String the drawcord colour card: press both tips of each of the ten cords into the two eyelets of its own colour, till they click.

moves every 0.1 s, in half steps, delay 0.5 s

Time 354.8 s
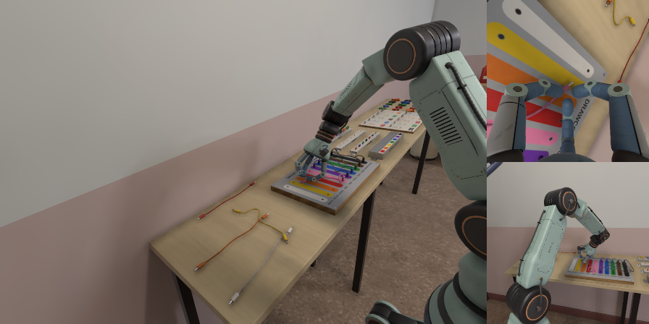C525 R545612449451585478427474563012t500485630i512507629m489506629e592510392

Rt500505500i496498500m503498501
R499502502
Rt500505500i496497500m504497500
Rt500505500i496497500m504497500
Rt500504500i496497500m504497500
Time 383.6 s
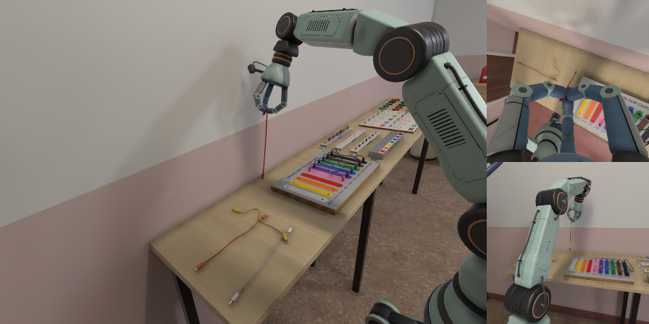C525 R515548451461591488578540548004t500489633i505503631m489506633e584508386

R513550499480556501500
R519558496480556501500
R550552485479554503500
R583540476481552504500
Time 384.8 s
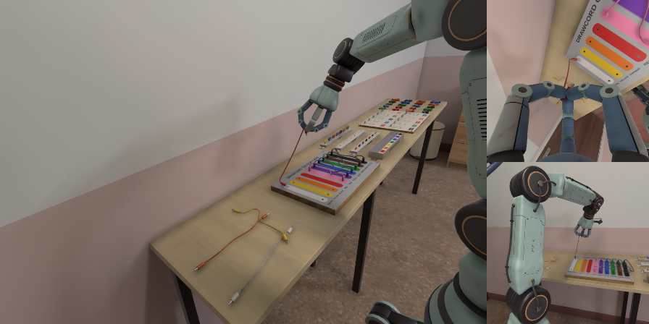C525 R550566446450587502555534423004t500489633i506503631m490506633e600495362

R564588480491518506500
R542592487497510505500
R496574499499504504500
R451550513502500504500
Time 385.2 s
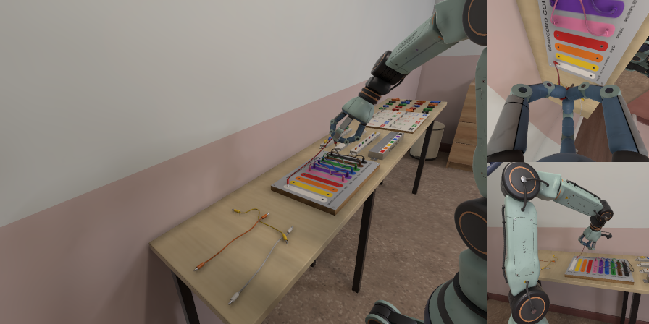C525 R572576440446584507527525407004t500489633i506503631m490506633e601493355

R440538515503500502500
R451534513502500504500
R471530507
R489526502501502503500
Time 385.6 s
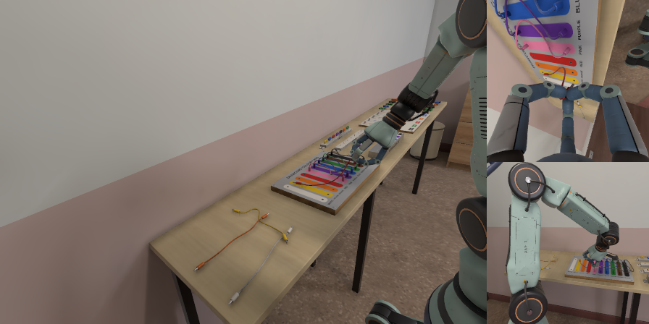C525 R586597436441580510511520403004t500489633i506503631m490506633e603495364

R498516499501502503500t500507494i500500501m508493492
Rt500506495m507494493
hold
Ri501500501
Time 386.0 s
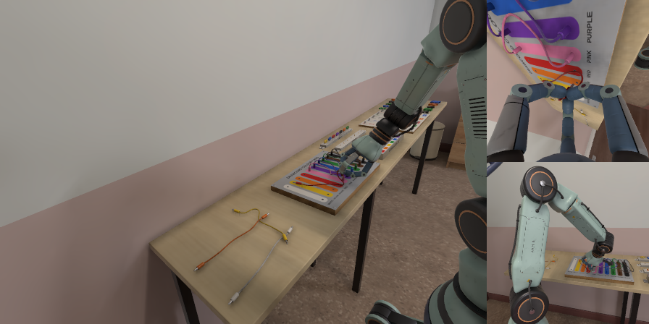C525 R575605439439579511510521403004t500489633i506503631m490506633e602496369

hold
hold
hold
hold
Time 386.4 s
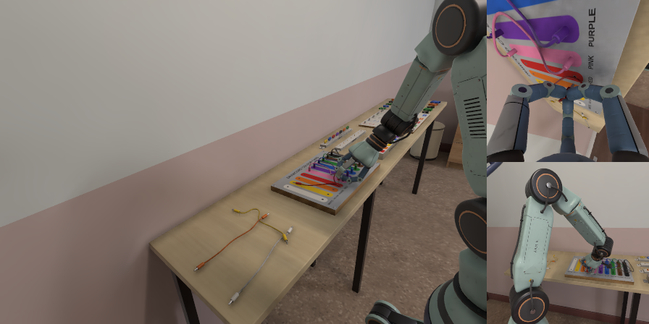C525 R574608439438578511509522403004t500489633i506503631m490506633e602497372

hold
hold
hold
hold
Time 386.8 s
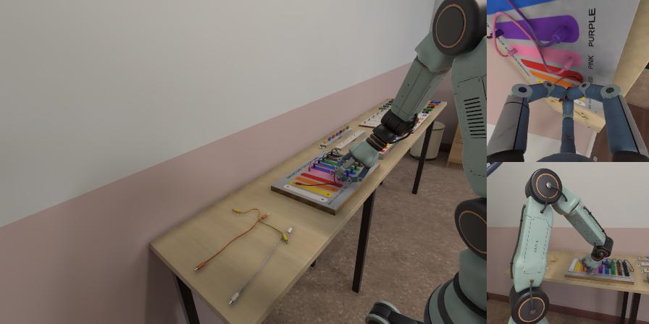C525 R574608439438578511509522403004t500489633i507503631m490506632e602497372

hold
hold
hold
hold
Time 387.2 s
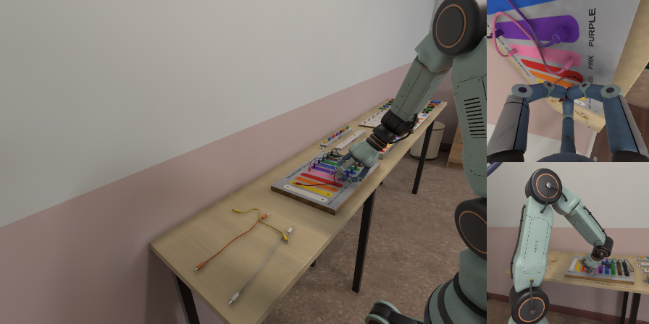C525 R574608439438578511509522403005t500489632i507504631m490506632e602497372

hold
hold
hold
hold
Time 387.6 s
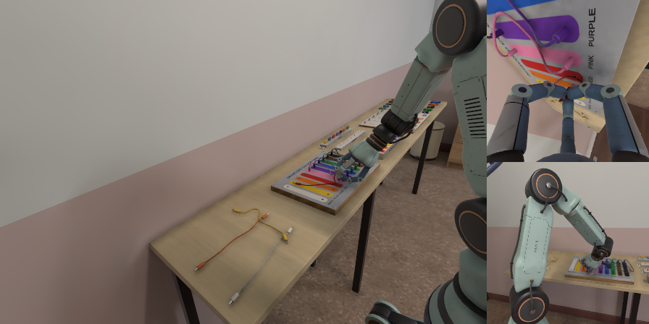C525 R574608439438578511509522403005t500489632i507504631m490506632e602497372

hold
hold
hold
hold
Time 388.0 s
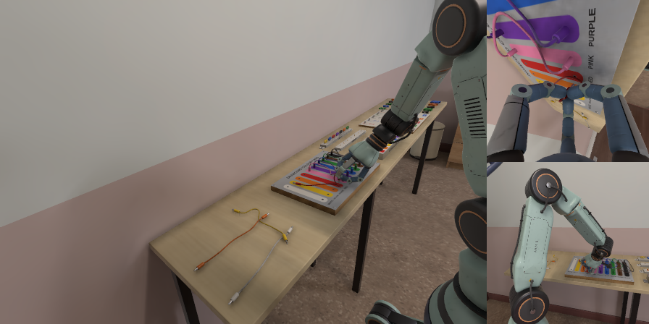C525 R574608439438578511509522403005t500489632i507504632m490506632e602497372

hold
hold
hold
R500502500
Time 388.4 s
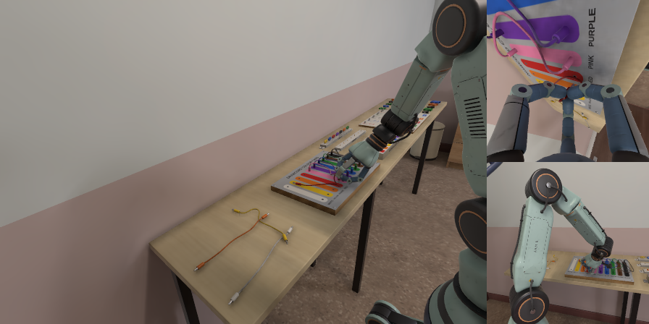C525 R574608439438578511509522403005t500489632i507504632m490506632e602497372

R500510500504498501500
R500516500510498499500i498500500
R501516498
R499512497
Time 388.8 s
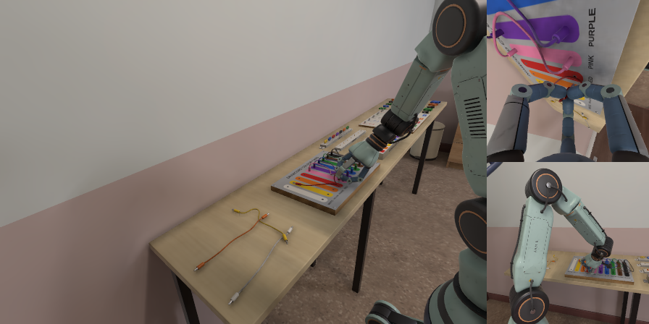C525 R574608439438578511509522403005t500489632i507504632m490507632e602497372

R500508500
hold
hold
Rt500507495i498498499m508493492
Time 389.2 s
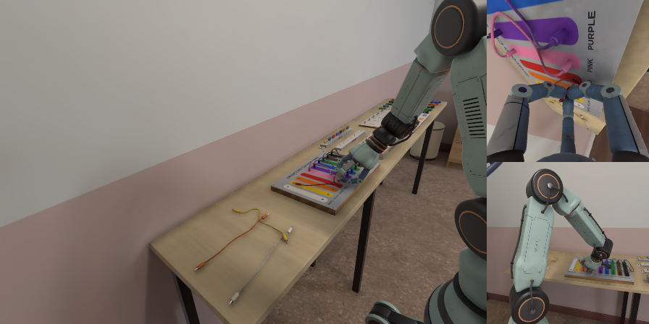C525 R574610439438577514510525404005t500489632i507504632m490507632e602498373

Rt500506495m508494493
Ri499499500m507494494
hold
Rt500506496
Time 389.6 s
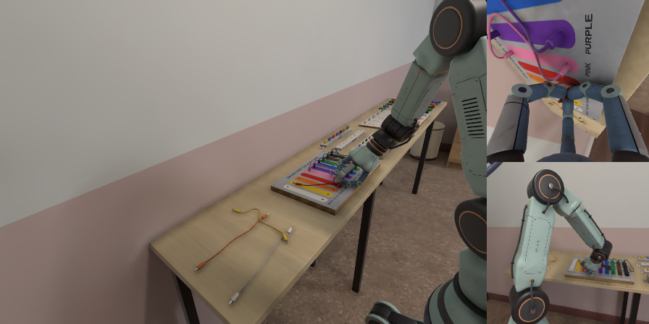C525 R574612439438577514510526404005t500489632i507504632m490506632e602498374

hold
hold
hold
hold
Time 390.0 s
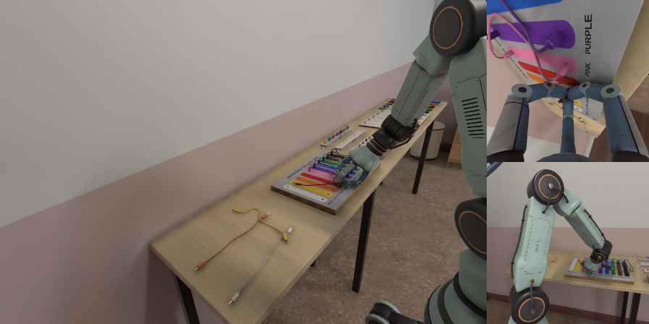C525 R574612439438577514510526404005t500489632i507504632m490506632e602498374

R500498500
R500496500501500498500
R501496503509500494500
R501498506515500491500
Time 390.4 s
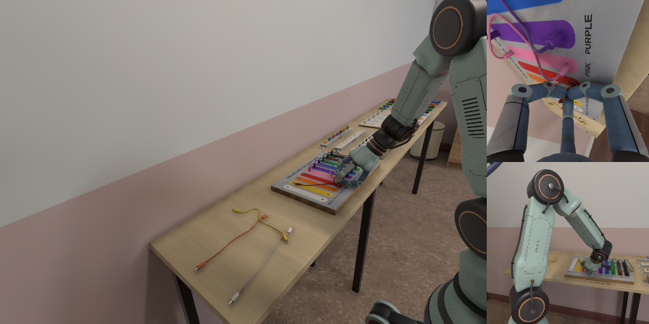C525 R574612439438577514510526404005t500489632i507504632m490506632e602498374

R501502506513498494500
R501504503
R500506500
R498504499
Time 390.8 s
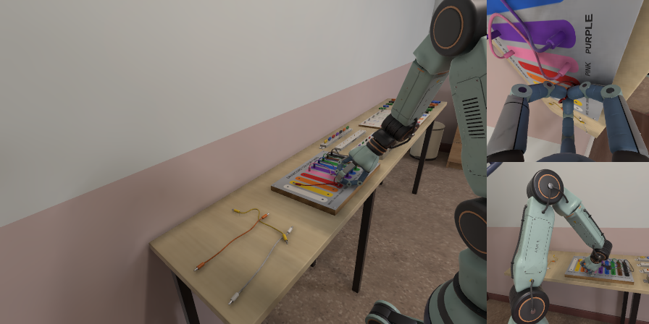C525 R574611439439578515510526404005t500489632i507504632m490507632e602498373

hold
R500502500
hold
Ri498498499m508494493
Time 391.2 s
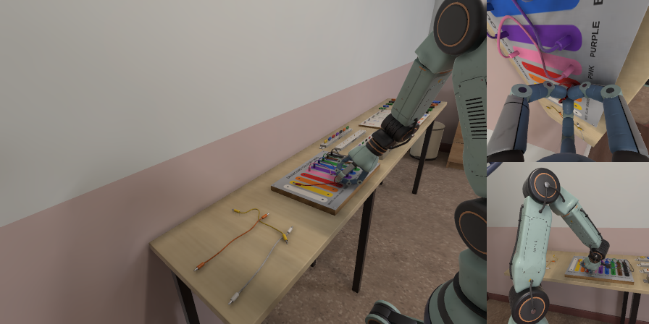C525 R575612440442579520512533407005t500489632i507504632m490507632e601497371

Rt500507495i497498498m509493492
Ri496497497
R500500500t500508494m510493491
R500496500
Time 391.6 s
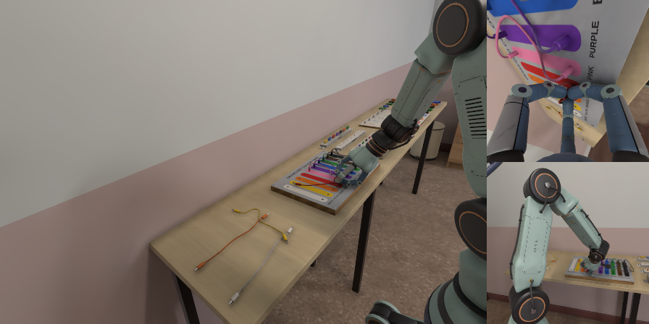C525 R574612440442579520512533407005t500489632i507504632m490507632e601497371

R500494500499502497500t500507495i497498499m509493492
R500496500499502494500t500506496i499500501m507494494
R502500501499500494500
R502504501
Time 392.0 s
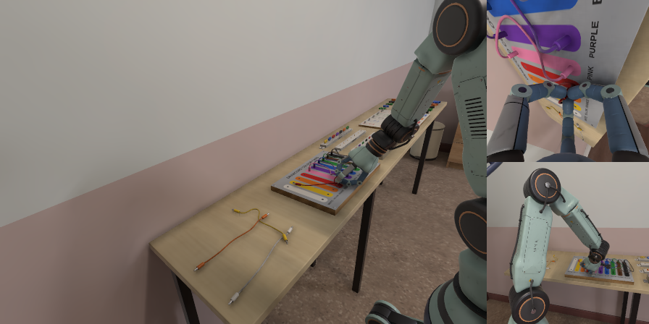C525 R574612440442579520512533407005t500489632i507504632m490507632e601497371

R500506500
hold
R500506500t500506495i498498498m508493492
Rt500507495i497498498m509493492
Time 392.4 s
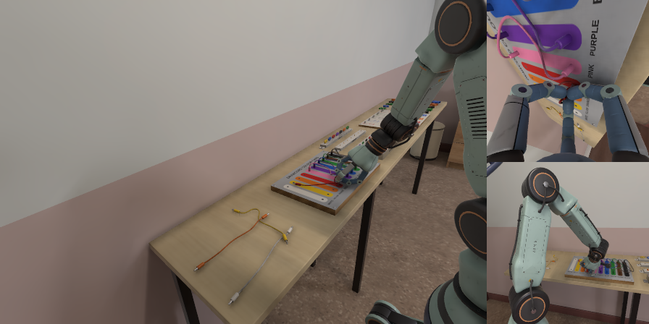C525 R574611440443580521512533406004t500489632i507503631m490507632e601497370

Rt500508494i496497497m510492491
Ri496498498m509492492
hold
R500502500499500497500
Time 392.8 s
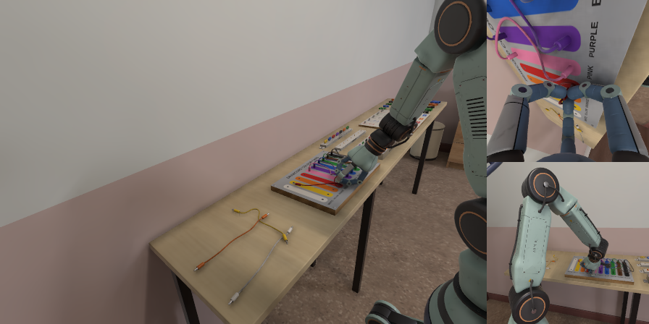C525 R575612440444581520513532406005t500489632i507504632m490507632e601497370

R500502500499500494500
hold
R500504500499500497500
hold
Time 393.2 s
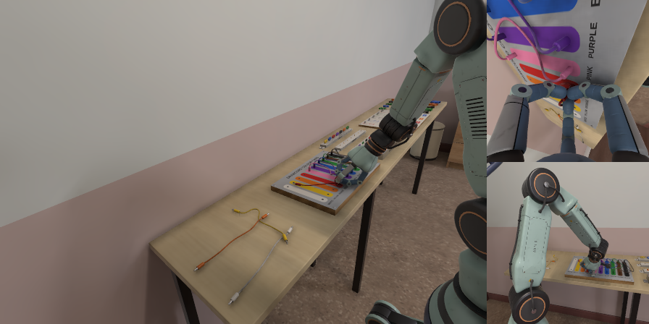C525 R575612440444581520513532406004t500489632i507504631m490507632e601497370

R500504500499500497500
R502502501498500496500
R502504501497500493500
R500504500497500493500
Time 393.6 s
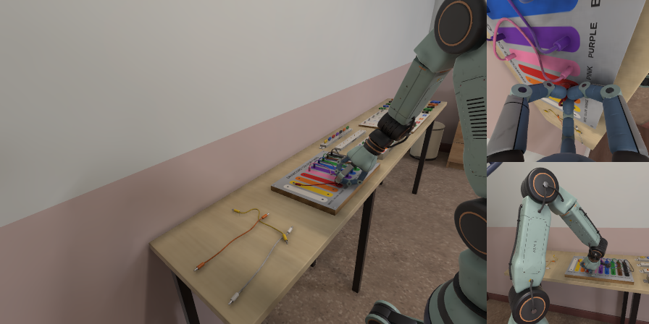C525 R575612440446582520513532406004t500489632i507504632m490507632e601497370

R498504499498500492500
R499506497498500492500
R499506497497500493500
R500504500497500493500
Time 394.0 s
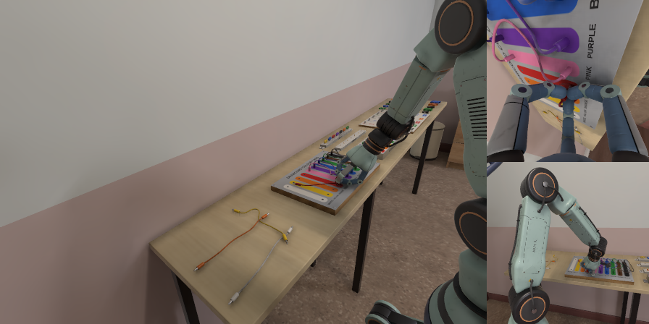C525 R575612440448583519514530406004t500489632i506503631m490507632e601497369

R501504503497500493500t500507495i499499499m508493493
R501504503499500494500t500507496i494497495m508494494
R501504503499500494500m509494494
R499502502499500494500
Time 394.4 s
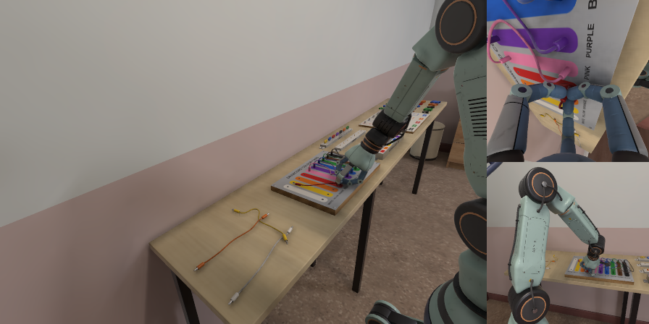C525 R575613440453586518515528405004t500489632i506503631m490507632e601496368

R500502500
hold
hold
hold
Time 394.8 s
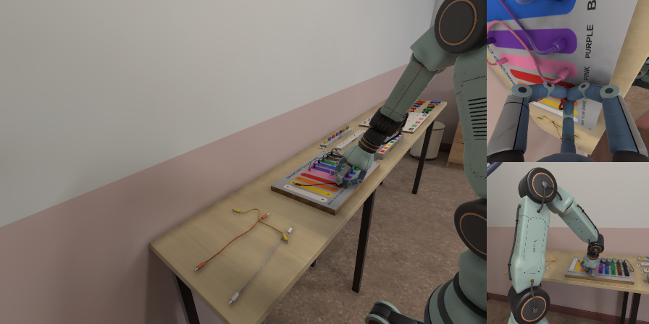C525 R575614440457589517517526405004t500489632i505503630m489507632e600496368

Rt500504497i498498498m507495495
Rt500498499i504502500m501498498
Rt500493500i510505502m496501500
Rt500492501i511506503m494502500
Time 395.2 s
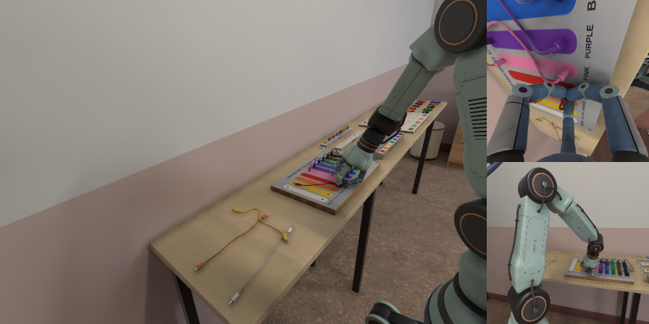C525 R575614440458590516517525405003t500490632i505503630m489507633e600496368

Rt500493501m494503501
Rt500498500i506504502m497502500
Ri506504502
R500502500498500499500t500501500i506504503
R496500499496490488500i507504503
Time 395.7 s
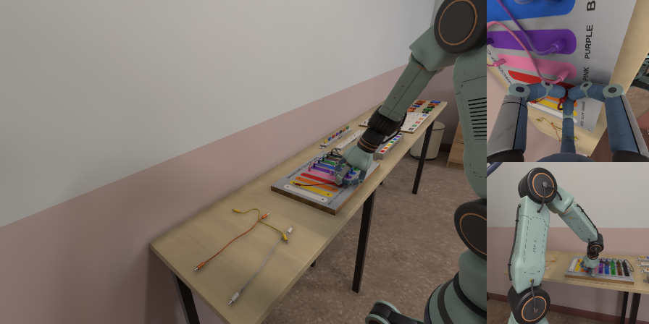C525 R575614440459590516517525405011t500485632i510506631m488507632e600496368

R493496500494478472500i506504503
R491492503494470462500i505503502
R492490504493470460500i499499500
R493492503492470461500i497498499
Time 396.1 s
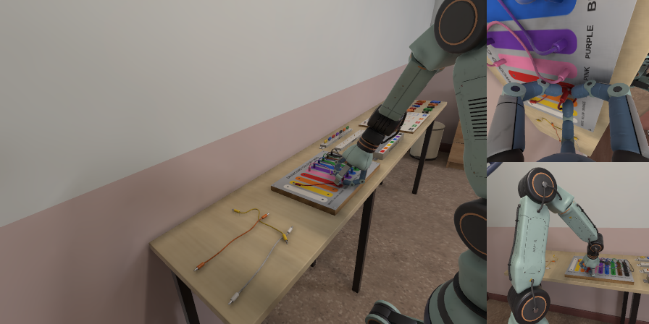C525 R575614440459590516517525405019t500481632i513508631m484510632e600496368

R493492503492470461500
R495494504496480473500
hold
hold
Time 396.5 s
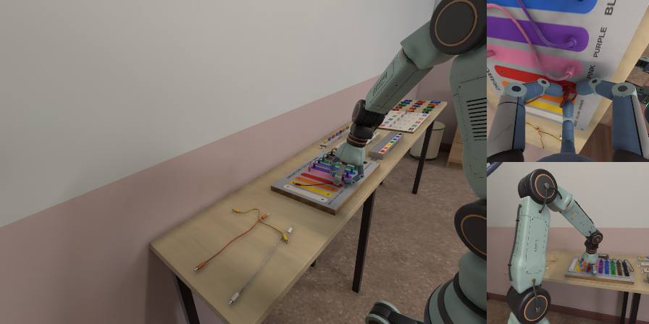C525 R574613440477597507537515408024t500482633i519511634m484510632e599497369

R501500498500500500500
hold
R500500500t500503500i497498500m503498500
Rt500505500i496497500m504498500
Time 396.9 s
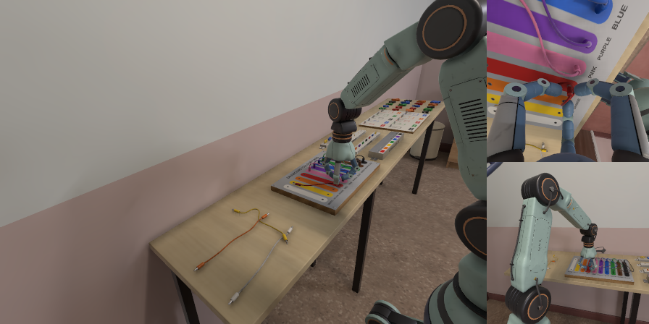C525 R574611440500600500554501416021t500482633i516510633m484510632e595499372

R501502498i496497500m504498500
Rt500504500i495497500m504498500
Rt500504500i495498500m504497500
Rt500504500i495498500m504497500
Rt500504500i495497500m504497500
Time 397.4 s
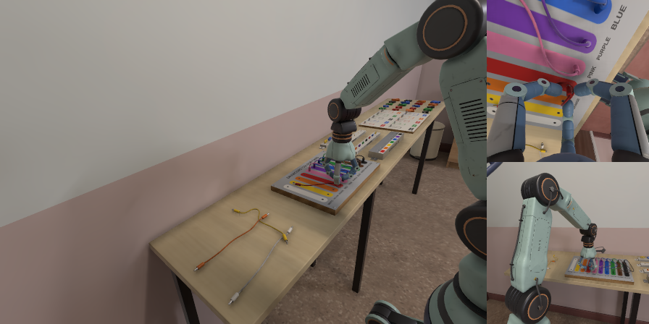C525 R574611440500600500554501416020t500482633i516509633m484509632e595499372

R500502500t500504496i493496494m507496495
R500506500t500513490i483490484m517490485
R498510499t500519484i476486474m524486475
R498510499i476486475m524486476
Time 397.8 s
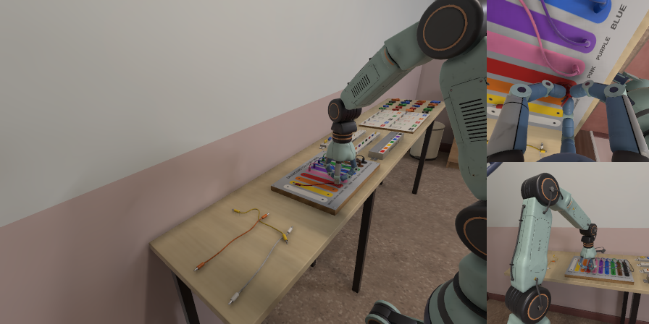C525 R574612440500600500554501416007t500489633i510506633m489506633e595499372

R500510500
R500510500
R498512499
R498514499
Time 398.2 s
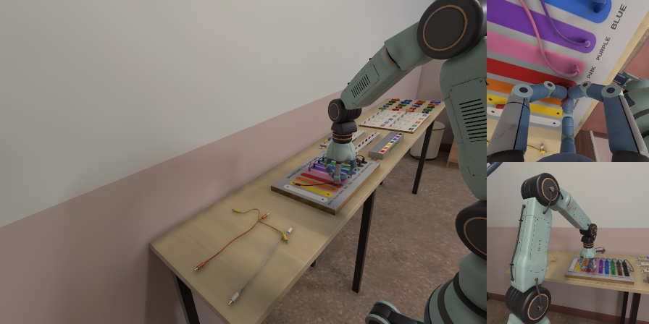C525 R574612440500600500554501416004t500490632i508505632m491505632e595499372

R500516500
R498514499
R498514499
hold
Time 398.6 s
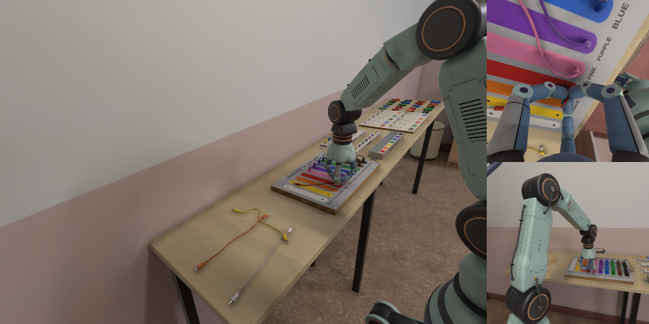C525 R574613440500600501554501416003t500491631i508505632m491505632e595499373

hold
R498506499t500517487i477487477m523487478
R498500499t500508493i487492487m514492488
R498498499t500495499i502501497m499500497
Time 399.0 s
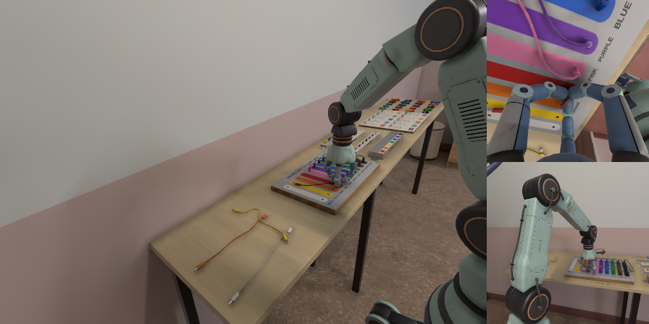C525 R574614440499600501554501416004t500491631i508505632m491505632e595499373

R498494499t500489501i509506500m492505500
R500490500t500488502i511507501m490506501
R500486500t500492502
R499478502t500498500i504502501m497502501
R497468501500496500500i500500501
R490458501502480504500t500501500i499499500
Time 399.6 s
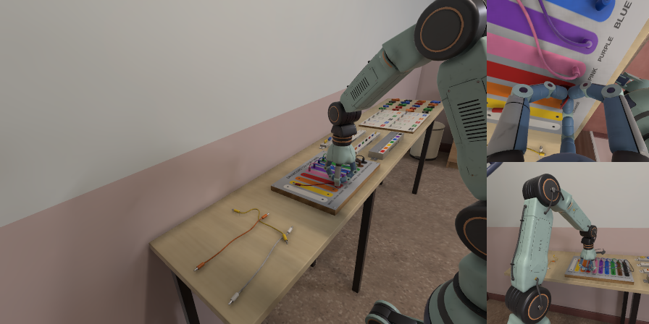C525 R574614440500600500554500416004t500490631i509504631m491505631e595499373

R480454501504458508500
R474462500509436511500
R469476499514420512500
R468488501517414511500
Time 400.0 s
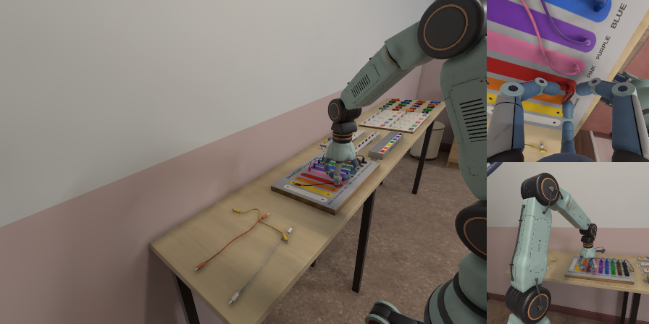C525 R574611440499600501554501416027t500479633i519511632m482511632e596498371

R468494501519414510500
R468496501522414510500
R469498499525414509500
R471500500527416506500
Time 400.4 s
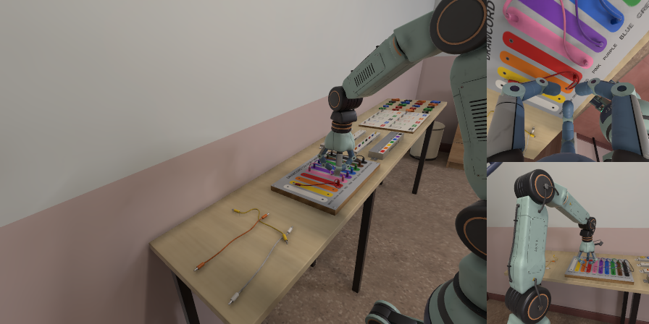C525 R570602440494600504576507435025t500479633i518510633m482511632e598496366

R471502500531416504500
R471502500534416503500
R471502500535416502500
R471502500538420501500
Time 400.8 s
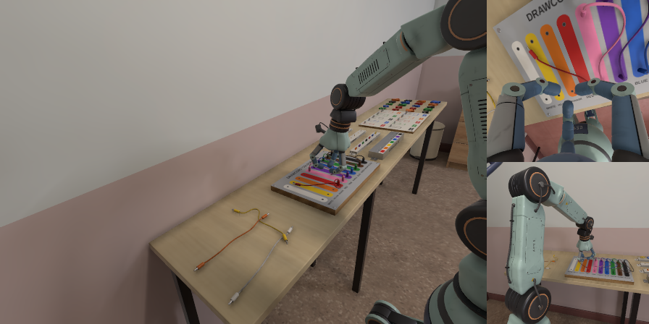C525 R562600440482598511598518496025t500480633i518510633m482511632e599495362

R468504501540420500500
R467508500543422497500
R465514498541428496500
R474520500531448497500
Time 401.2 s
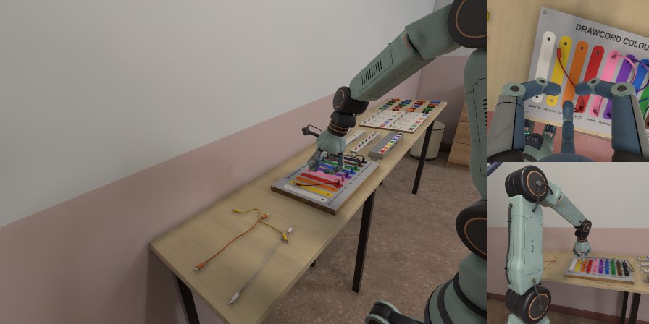C525 R556600441470594518580514558025t500480633i518510633m482511632e600495360

R487522501518470498500
R494512501510486499500
hold
hold
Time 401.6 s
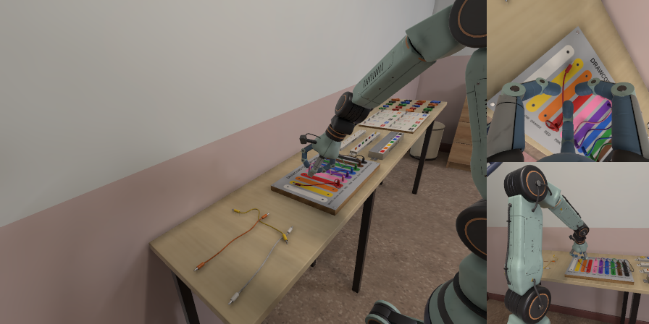C525 R548601441459588524533490594025t500480633i518510633m482511632e600494360

hold
R488512507
R478526515t500505497i493496496m507496496
R472538520498500499500t500503500i497499500m503498500
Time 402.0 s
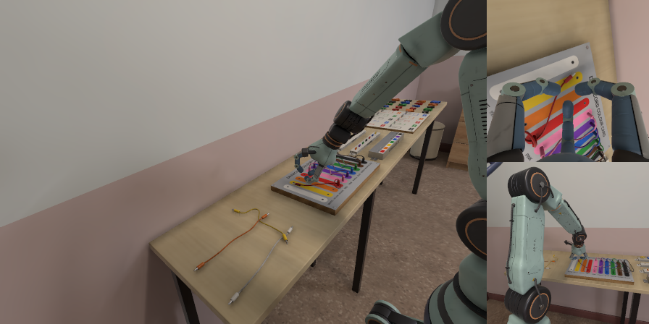C525 R544604441454585527507473596025t500480633i518510633m482511632e598495362

R475540520t500507496i490495494m509494494
R485536512t500498501i501501501m499501501
R495526504t500499501i502501502m498501502
R500512500
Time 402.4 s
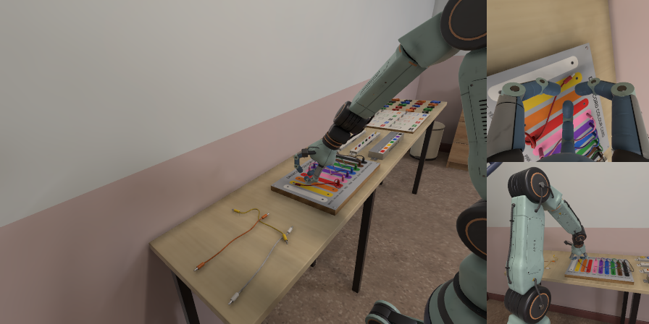C525 R543606442454585527507473596025t500480633i518510632m482510632e597496366

hold
Rt500499501
Rm498501501
Rt500504501i496497500m503498501
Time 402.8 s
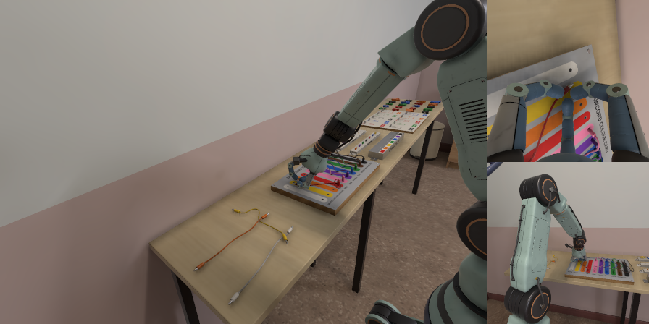C525 R539613445454585526507474596011t500485630i511507629m489506629e593499372

hold
R499502502t500505500i496497500
Rt500505500i496498500m504497500
Rt500504500i496498500m504497500
Rt500499500i496498500m500499500
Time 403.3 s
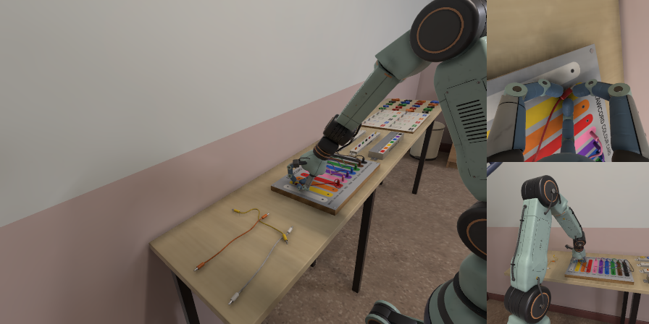C525 R539615445454585526507474596017t500483632i514509632m486509632e593500373

Rt500501499i499499499m502498498
Rt500504497i497499498m505496496
Ri498499498m505496496
Rt500505497
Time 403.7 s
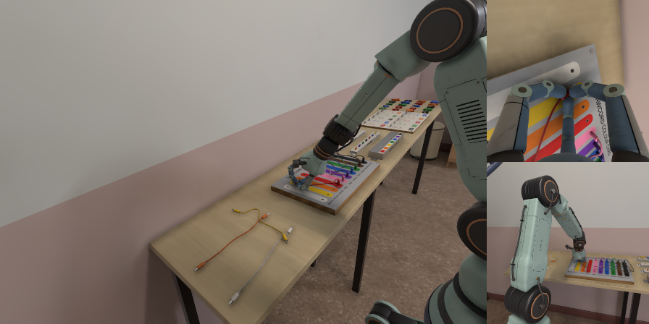C525 R539615445454585527507474596007t500489633i510505633m490507633e592500373

Rm505495495
Rt500504497i500500501m504495496
Rt500503497i502501502
Rm503495496
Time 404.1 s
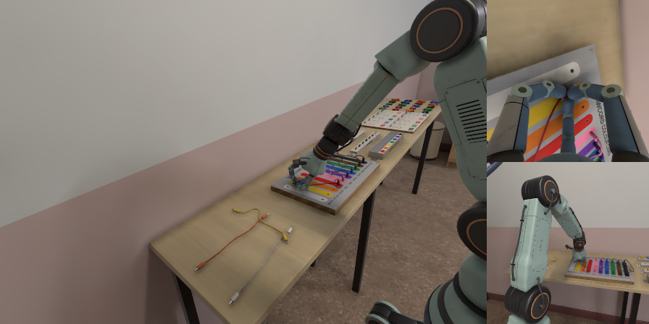C525 R539615445454585527507474596005t500489633i507504631m490507633e592500373

hold
hold
R500486500t500505496i499499500m505494495
R501468503t500506496m505493495
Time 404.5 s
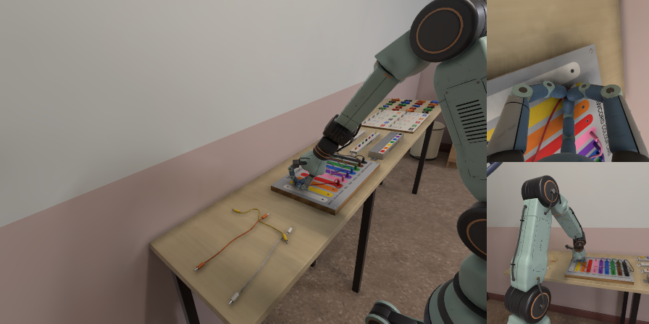C525 R539615445454585526507474596004t500489633i506504630m491507633e592500373

R502448511500498493500
R508436524499496483500
R515432550498494470500
R525434574498492460500
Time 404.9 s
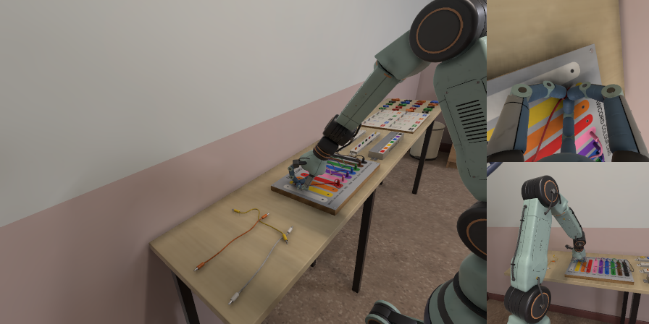C525 R539615445454585526507474596005t500489633i507504631m490507633e592500373

R533438589498490453500t500507495i498498500m506492493
R538442592496488447500m507492493
R544450589493488445500t500508494i497497499m508491492
R554454586491488441500i497498499
